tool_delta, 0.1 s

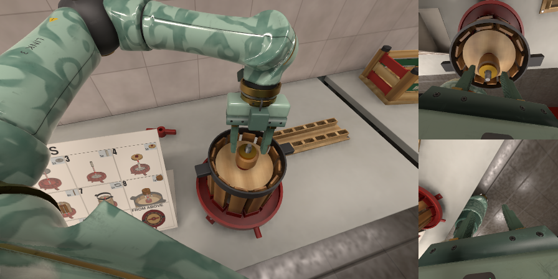R 435 329 75, 0 100 0, 90 0 -44, 60. L 88 341 245, -1 98 -22, 100 0 -6, 56. Base. Head 25 52. Camera 1434, 0 79 62, 100 0 0

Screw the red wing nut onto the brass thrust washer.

L499501498500500500500 B500500500 E499500
